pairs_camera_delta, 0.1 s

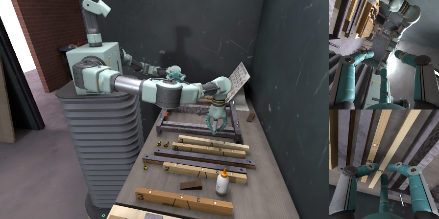R 253 107 918, 3 88 47, 35 -45 82, 22, tips 0 -21 143, 15 9 142, -15 9 142. L 69 -160 1114, -3 47 -88, 85 -45 -27, 56, tips 0 36 147, 31 -18 147, -31 -18 147. Base. Camera 663, -3 -88 -48

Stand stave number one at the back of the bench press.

R: position x=-1 y=+28 z=+34 rotation rx=+0.2 ry=-2.5 rz=-1.7 grip=+7 thumb thumb_x=+0 thumb_y=-9 thumb_z=+4 index index_x=+11 index_y=+6 index_z=+5 middle middle_x=-11 middle_y=+6 middle_z=+5 | L: position x=+0 y=+0 z=-1 rotation rx=+0.1 ry=+0.0 rz=+0.0 grip=+1 thumb thumb_x=+0 thumb_y=+0 thumb_z=+0 index index_x=+1 index_y=+0 index_z=+0 middle middle_x=-1 middle_y=+0 middle_z=+0 | base forward=+0 left=+0 turn_left=+0.0
